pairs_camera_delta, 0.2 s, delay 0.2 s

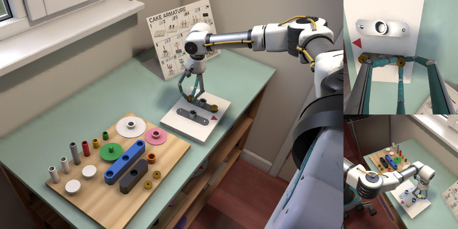R 84 -76 1231, -7 73 68, -56 -59 58, 22, tips 0 -17 199, 15 8 199, -15 9 199. Base. Camera 830, 7 -73 -69

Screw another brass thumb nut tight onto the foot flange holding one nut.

position x=+0 y=+0 z=+0 rotation rx=-4.3 ry=+46.2 rz=+43.5 grip=-15 thumb thumb_x=+0 thumb_y=+17 thumb_z=-5 index index_x=-21 index_y=-11 index_z=-9 middle middle_x=+17 middle_y=-13 middle_z=-7 | base forward=+0 left=+0 turn_left=+0.0
